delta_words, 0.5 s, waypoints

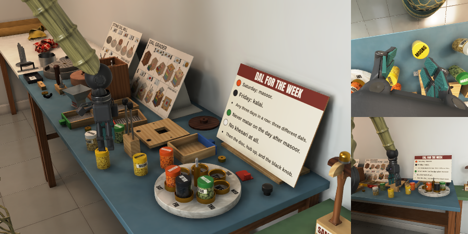R -263 644 1238, 0 100 -1, -9 1 100, 70. Base. Camera 757, -2 41 91, 100 4 0

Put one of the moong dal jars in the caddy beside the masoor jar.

R left 28 down 16 away 21 ccw 3 B500500500
